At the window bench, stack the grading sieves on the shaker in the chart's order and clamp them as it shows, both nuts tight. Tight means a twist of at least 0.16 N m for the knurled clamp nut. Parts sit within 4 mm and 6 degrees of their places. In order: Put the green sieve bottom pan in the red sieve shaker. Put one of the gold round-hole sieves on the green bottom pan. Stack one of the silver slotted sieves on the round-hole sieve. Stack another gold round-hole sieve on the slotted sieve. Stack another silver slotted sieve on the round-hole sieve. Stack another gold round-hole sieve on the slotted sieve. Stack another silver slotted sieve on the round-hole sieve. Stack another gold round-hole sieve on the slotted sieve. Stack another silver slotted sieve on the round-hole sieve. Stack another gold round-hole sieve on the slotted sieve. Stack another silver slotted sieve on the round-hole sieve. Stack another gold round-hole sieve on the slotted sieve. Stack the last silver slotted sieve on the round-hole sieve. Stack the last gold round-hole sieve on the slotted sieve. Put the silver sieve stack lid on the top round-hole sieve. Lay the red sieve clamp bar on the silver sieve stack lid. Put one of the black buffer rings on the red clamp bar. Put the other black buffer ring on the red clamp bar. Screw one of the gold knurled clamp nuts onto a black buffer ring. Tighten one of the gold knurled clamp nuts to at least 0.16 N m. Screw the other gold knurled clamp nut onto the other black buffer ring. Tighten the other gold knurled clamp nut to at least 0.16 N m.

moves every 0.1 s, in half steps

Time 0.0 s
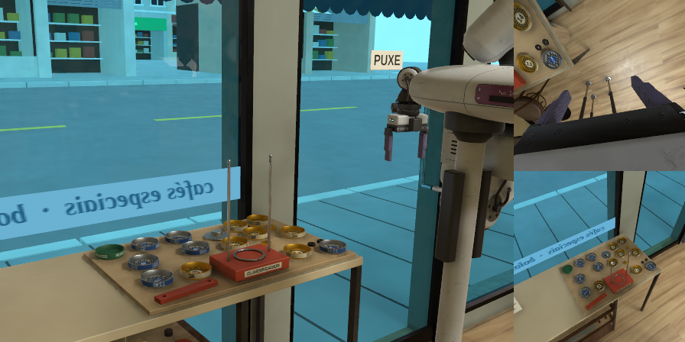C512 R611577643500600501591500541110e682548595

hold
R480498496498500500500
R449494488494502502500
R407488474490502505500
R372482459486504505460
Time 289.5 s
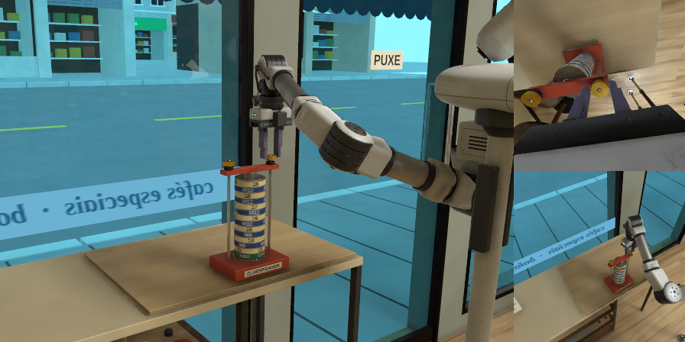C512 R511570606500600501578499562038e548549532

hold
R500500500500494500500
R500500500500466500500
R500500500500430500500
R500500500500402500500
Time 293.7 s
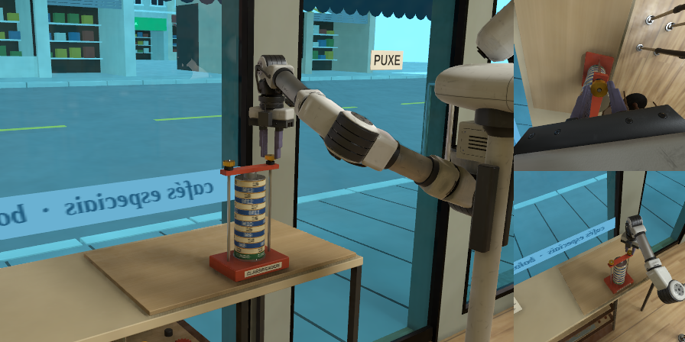C512 R511570606500600500582500442029e550544531

R500500498500620500500e496506502
R500500498500620500500
R500500498500620500500e502496500
R500500498500620500500e502496500
R500500498500620502500
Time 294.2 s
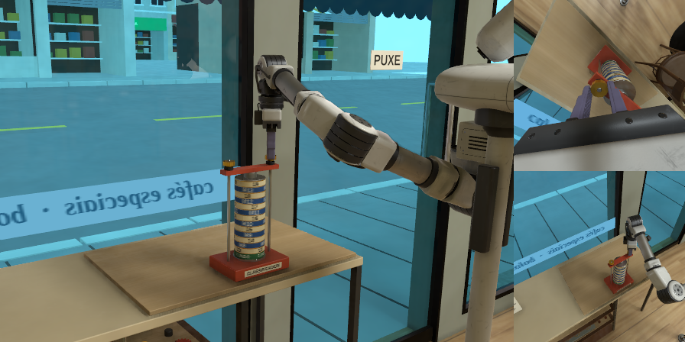C512 R511570606501600500490500401029e550545532

R500500498500622500500e500496500
R498500498500622500500
R498500498500620500500e500498500
R498500498500620502500e502494500
R498500500500620502500
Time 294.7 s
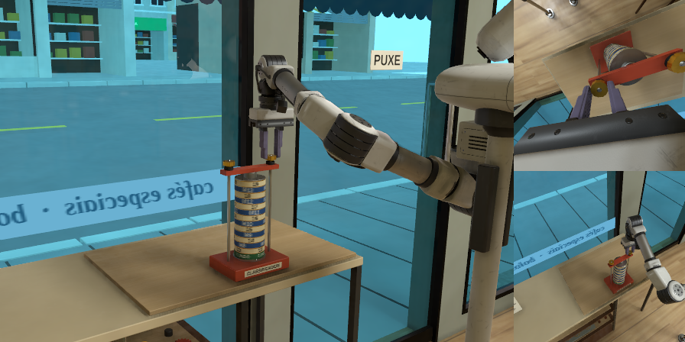C512 R511570606500600500408500461029e550545531

R498500500500620500500e502496500
R498500500498620500500
R498500500500620502500e496506500
R498500500500620500500e502498498
R498500500500620500500
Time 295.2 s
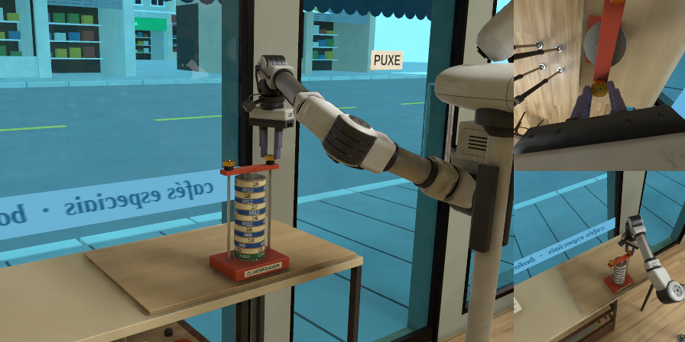C512 R511570606500600500421500561029e549546532

R498500500500622502500e502498498
R498500500500622502500e502496498
R500500500500620500500
R500500500500620500500e502496498
R500500500500620500500
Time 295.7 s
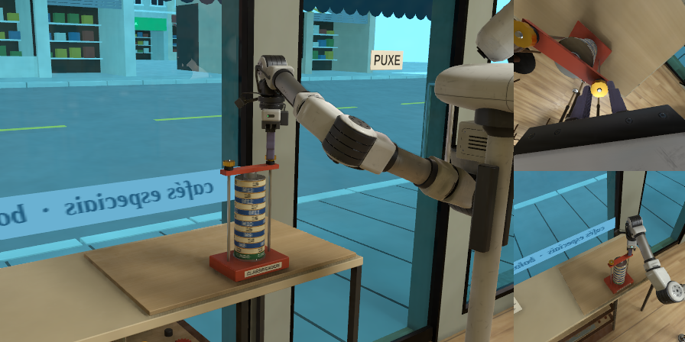C512 R511570606500600500515500599029e549546531

R500500500500618500500e496508500
R500500500500610500500
R500500500500592500500
R500500500500556500500
R500500500500522500500
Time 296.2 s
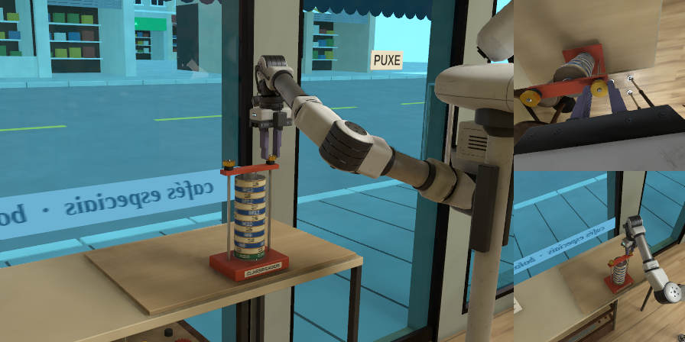C512 R511570606500600500578500562029e548549532

hold
hold
R500500500500500500514
R500500500500500500509
hold
hold
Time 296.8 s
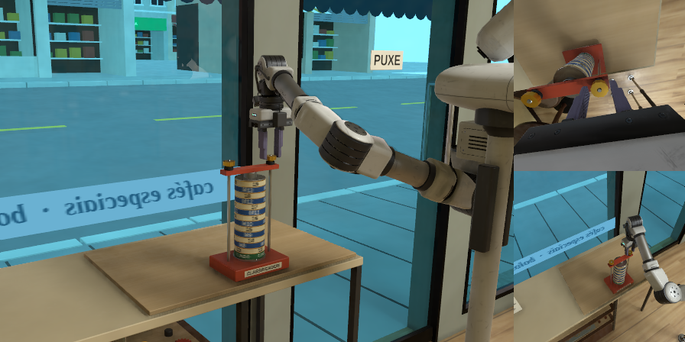C512 R511570606500600500578500562038e548549532

R500500500500494500500
R500500500500466500500
R500500500500434500500
R500500500500408500500
R500500500500394500500
